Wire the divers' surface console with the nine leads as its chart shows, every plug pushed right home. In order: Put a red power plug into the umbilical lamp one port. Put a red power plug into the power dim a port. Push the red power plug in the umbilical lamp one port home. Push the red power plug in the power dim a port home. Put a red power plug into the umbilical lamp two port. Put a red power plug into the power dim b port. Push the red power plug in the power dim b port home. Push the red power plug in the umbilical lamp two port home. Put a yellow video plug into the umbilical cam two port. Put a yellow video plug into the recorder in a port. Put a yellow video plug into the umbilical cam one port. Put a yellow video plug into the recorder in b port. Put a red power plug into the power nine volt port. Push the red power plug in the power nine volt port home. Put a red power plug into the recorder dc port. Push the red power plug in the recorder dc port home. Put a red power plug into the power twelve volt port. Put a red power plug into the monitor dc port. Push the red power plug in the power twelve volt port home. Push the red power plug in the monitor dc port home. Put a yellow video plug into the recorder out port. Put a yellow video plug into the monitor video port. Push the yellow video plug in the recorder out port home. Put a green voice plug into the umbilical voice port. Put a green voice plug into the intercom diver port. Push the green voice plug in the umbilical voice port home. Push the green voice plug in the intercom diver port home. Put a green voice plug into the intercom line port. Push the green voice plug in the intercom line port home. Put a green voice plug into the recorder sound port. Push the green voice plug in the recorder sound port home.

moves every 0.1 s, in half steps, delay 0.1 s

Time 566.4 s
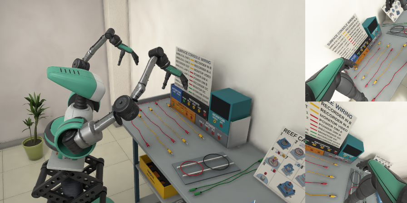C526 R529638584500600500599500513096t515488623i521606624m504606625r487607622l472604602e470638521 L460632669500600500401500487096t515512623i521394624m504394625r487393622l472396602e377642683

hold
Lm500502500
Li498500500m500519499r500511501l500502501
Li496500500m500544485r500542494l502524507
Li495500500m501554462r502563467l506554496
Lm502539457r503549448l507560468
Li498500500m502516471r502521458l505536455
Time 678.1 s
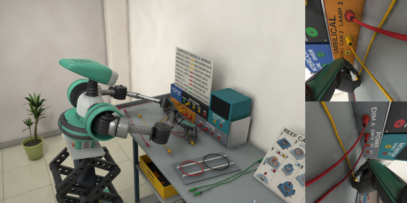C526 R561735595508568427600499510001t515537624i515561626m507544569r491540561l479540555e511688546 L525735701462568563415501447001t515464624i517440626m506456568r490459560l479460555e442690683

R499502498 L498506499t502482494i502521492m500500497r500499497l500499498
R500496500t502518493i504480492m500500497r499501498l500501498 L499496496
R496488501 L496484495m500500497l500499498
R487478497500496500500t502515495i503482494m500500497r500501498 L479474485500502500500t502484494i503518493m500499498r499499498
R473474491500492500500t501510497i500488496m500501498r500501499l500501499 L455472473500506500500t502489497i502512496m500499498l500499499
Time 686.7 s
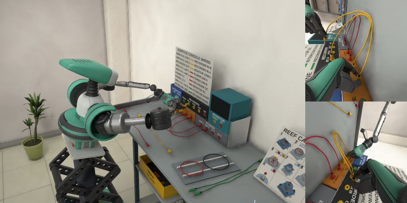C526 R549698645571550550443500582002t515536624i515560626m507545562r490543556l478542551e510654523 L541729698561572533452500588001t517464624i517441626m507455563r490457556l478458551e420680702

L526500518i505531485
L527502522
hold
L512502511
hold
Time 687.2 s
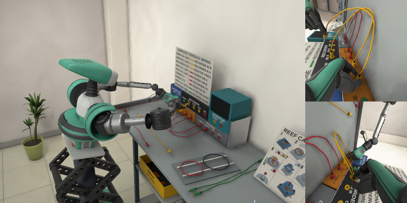C526 R549699645571550550443500582002t515536624i515560626m507545562r490543556l478542551e510654523 L543728700561572533452500588001t519465624i516442626m507455562r490457556l478458551e422681701

hold
L508502508t500477491i504523490
L506502507t500492498i501508498
L504500505t500501500i500499500
L502500501t500501500
L500500500t500501500i500499500e499492502
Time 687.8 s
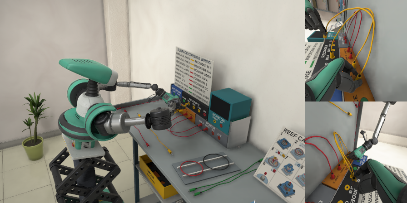C526 R549699645571550550443500582002t515536624i515560626m507545562r490543556l478542551e510654523 L543728700561572534452500587004t519467625i516440626m507455562r490457556l478458551e422680701

L497496497t500502500i500498500
R493496498499502502500 L486478494t499505499i499494499m500500502r500501501l500501501
R487496497497504505500 L475460486t498506500i499493499r500500503
R483496499495504505500 L456442477500504500500t497504500i499496500m500501507r500501504l501502505
R484500502494506508500 L441434469499506498500m500503506r500503504l501501503
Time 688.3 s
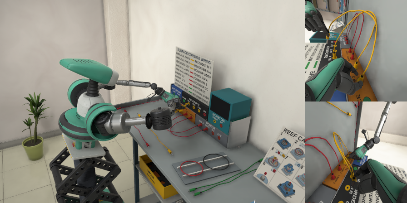C526 R548699645571552548444500583002t515536624i515560626m507545562r490543556l478542551e510653523 L540723698561572534451500587013t518472624i515433625m507455564r490458558l478459552e416675705

R496506507491508513500 L433426467501508498500t498500500i500501500m500501506r500502505l501501505e434460525
R510512512492508515500 L433424469501508498500m500500505r500500504l500501504e433462519
R519516515492506515500 L436420472501508498500r500499503l500501504e435466514
R523518514493506512500 L439416476501508498500r500500502
R524516512494506510500 L447420482499510498500m499500501
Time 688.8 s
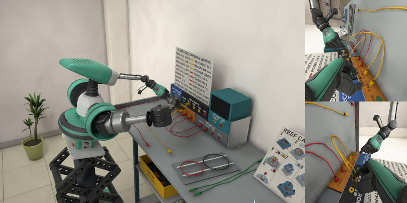C526 R549702648566564539449500586002t515536624i515560626m507545562r490543556l478542551e511653530 L523703690565569531458500591013t515473624i515434626m507457573r490459564l478461559e399666709

R524508512495504505500 L462428490499510498500r500501501
R520506511497502503500 L497468505499508498500r500500501
R517504510 L533508520501506498500l501500500
R517504508 L544522523
R514502506 L535512519
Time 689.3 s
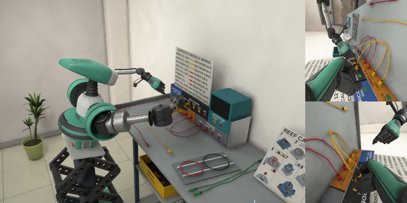C526 R554704650565567536452500588002t515536624i515560626m507545562r490543556l478542551e512656535 L521694690569568527464500593013t515473624i515434626m506457574r490460566l479461559e400667709

L517502510500500500500
R500498500
hold
hold
hold
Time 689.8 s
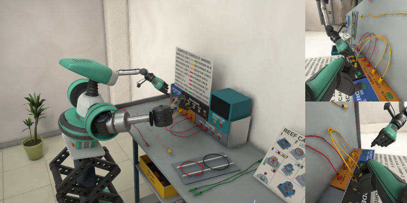C526 R556704651565567536452500588002t515536624i515560626m507545562r490543556l478542551e512656535 L525695692569568527464500593013t515473624i515434626m506457574r490460566l479461559e402667709

hold
hold
R502498499
hold
R500500500
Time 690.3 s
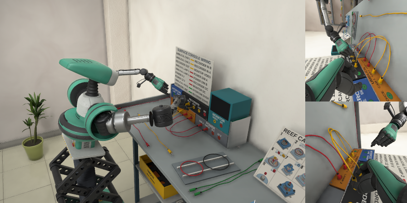C526 R556705651565567536452500588002t515536624i515560626m507545562r490543556l478542551e512657535 L525695692569568527464500593013t515473624i515434626m506457574r490460566l479461559e402667709

hold
hold
R503498503499500502500
R506500507498500507500
hold
hold
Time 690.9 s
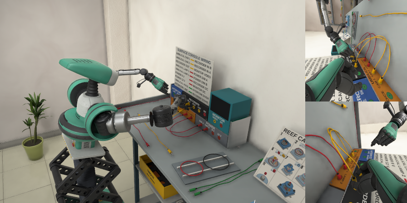C526 R557705652563570535452500588002t515536624i515560626m507545562r490543556l478542551e513658537 L525695692568568527464500593013t515473624i515434626m506457574r490460566l479461559e402667709

R500498500
hold
hold
R502498501
R502498501499500498500
R505498503
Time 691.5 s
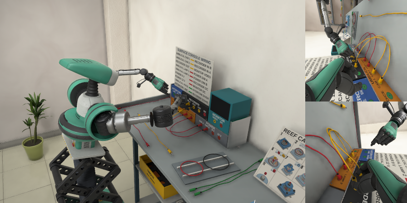C526 R557705652563569535452500588002t515536624i515560626m507545562r490543556l478542551e513658537 L525695692568568527464500593013t515473624i515434626m506457574r490460566l479461559e402667709

R509498504
R511500503
R513500503
R511500503
R509500504t502509497
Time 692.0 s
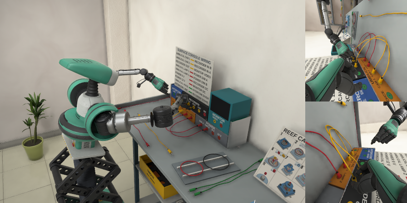C526 R560705653563569535452500588002t514536624i515560626m507545562r490543556l478542551e513660539 L525695692568568527464500593013t515473624i515434626m506457574r490460566l479461559e402667709

hold
R504498501t502511496i502488496
Rt501513496i502487496
R504500501t501515495i502485495
R504500501t502520493i503481493m500500501
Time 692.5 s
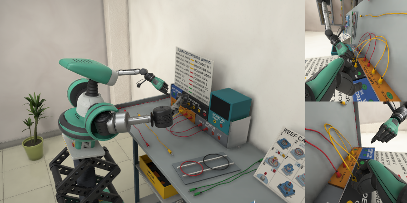C526 R561705653563569535452500588002t515535624i516560626m507545562r490543556l478542551e513660540 L525695692569568527464500593013t515473624i515434626m506457574r490460566l479461559e402667709

R509500504502502499500t503528488i505472487
R516500506502504499500t503529487i506471486
R521500509t503529487e501498516
R522500510499504498500i505471486 Le500494500
R522498510
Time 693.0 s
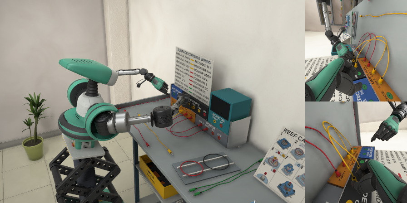C526 R562705655564569534453500588001t516536624i516559626m507545563r490543556l478542551e513660542 L524695692569568527464500593013t515473624i515434626m506457574r490460566l479461559e402667709

R527498509501504498500
R531502508
R534502509
R525504507
hold
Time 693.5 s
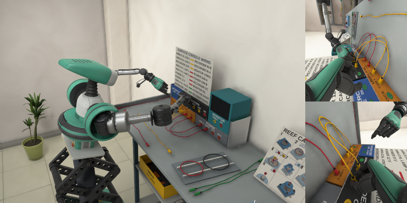C526 R565705657564569533454500589001t519536624i516559625m507545563r490543556l478542551e513661545 L524695692569568527464500593013t515473624i515434626m506457574r490460566l479461559e402666709

hold
hold
R513502501t500523491i504478491
R511500501t500508498i501492498
R506500500t500499500i500501500
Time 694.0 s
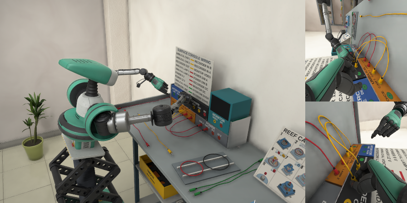C526 R565705656564569533454500589001t519536624i516559625m507545563r490543556l478542551e513661545 L524695692569568527464500593013t515473624i515434626m506457574r490460566l479461559e402666709

R504500501t500499500i500501500
R500500500t499498500i500501500
R496496499t500498500i500501500
R488478493t499494499i500505499m500500502r500499501l500499501 L496498499500492500500
R478462488500504500500t498494499i500506499m500501504r500499502l500500503 L489496499500484500500
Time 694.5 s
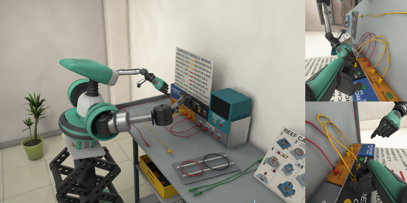C526 R565704657565568533455500589006t519532625i516562626m507545563r490543556l478542551e513659544 L525695692568568527463500593013t515473624i515434626m506457574r490460566l479461559e402666709

R464456481500516500500t497496500i499504500m499500505r500498506l500498505 L485494498500476500500
R452462478500528500500m499498507r500499504l500499503 L481494499499470498500
R450470477500534500500t498500500m500498505r500497504l501498504 L481494499499468498500
R454476476500536500500i500499500m500499504r500498503e480446487 L481496499499466498500
R463480473502536501500r500499503l501499503 L483496499499466498500
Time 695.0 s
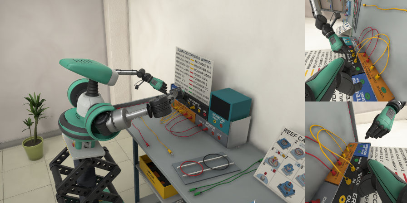C526 R555695651570568520473500596013t516527624i515567625m507543571r490540562l478539557e508642539 L520694693560567543442500581013t515473624i515434626m506457574r490460566l479461559e396662709

R470482469504538501500m500500502 L485496498499466498500
R476488461502538499500m500501502r500501501 L484494501498466501500
R482490457502536499500r500501501l500500501 L484494501498466501500e502492499
R487492454502536499500r500501501 L484494501499468498500e504492499
R490494449500536500500 L484496501499468498500e510494497
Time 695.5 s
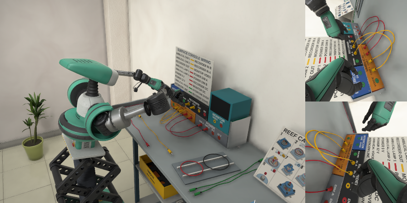C526 R548692640573568498505498600013t515527624i515567625m507544574r491540565l479539559e506639535 L515693693545568558420502560013t515473624i515434626m506457574r490460566l479461559e396660709

R492494448500536500500 L484494501499466498500e513490496
R492494448499536498500 L484494501499466498500e516494498
R492498448499536498500e493488498 L483496499499466498500e520494496
R494498448500536500500e493486498 L484496501500466500500
R494492450502536499500e491482498 L485492500500468500500
